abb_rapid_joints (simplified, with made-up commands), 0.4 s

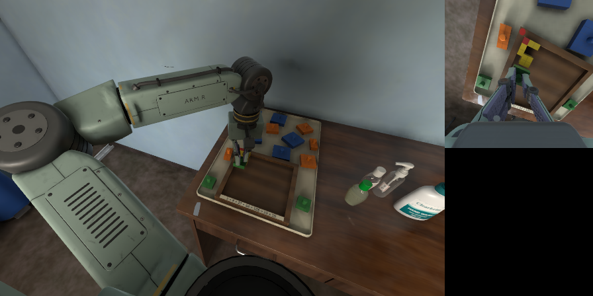R joints -79 108 79 122 -111 -89 -66, 604 99 84, 0 0 -100, 37 -93 0, 11. Torso joints 566. Base. Camera 231 27 516, 65 23 -73, 34 -94 0
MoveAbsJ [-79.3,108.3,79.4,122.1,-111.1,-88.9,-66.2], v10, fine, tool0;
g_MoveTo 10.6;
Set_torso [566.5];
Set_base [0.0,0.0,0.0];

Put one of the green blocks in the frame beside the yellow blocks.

MoveAbsJ [-79.3,107.9,81.3,123.1,-109.7,-87.3,-66.5], v20, fine, tool0;
g_MoveTo 7.9;
Set_base [0.0,-0.1,0.0];
